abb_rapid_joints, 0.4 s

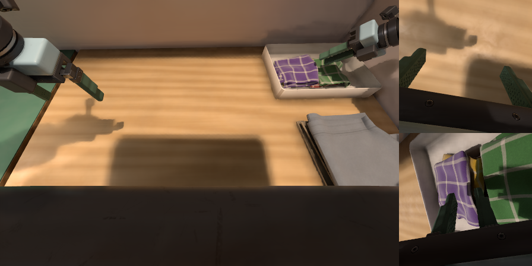R joints 108 56 -68 59 109 -71 2, 667 -432 887, 38 49 -79, 2 -85 -52, 27. L joints 136 65 -86 129 95 -95 63, 431 282 969, 19 0 -98, -1 -100 0, 110. Torso joints 341. Base. Head 0 62. Camera 200 0 1222, 47 0 -88, 0 -100 0
T_ROB_R: MoveAbsJ [107.5,55.9,-68.2,59.3,108.5,-71.0,2.3], vmax, fine, tool0;
T_ROB_R: g_MoveTo 26.5;
T_ROB_L: MoveAbsJ [135.6,65.4,-85.8,128.5,95.2,-94.6,62.6], vmax, fine, tool0;
T_ROB_L: g_MoveTo 109.6;
Set_torso [340.9];
Set_base [0.0,0.0,0.0];
Set_head [0.0,61.9];

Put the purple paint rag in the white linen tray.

T_ROB_R: MoveAbsJ [115.8,61.6,-73.0,72.0,99.9,-74.6,11.4], vmax, fine, tool0;
T_ROB_R: g_MoveTo 40.6;
Set_base [0.0,0.1,0.0];
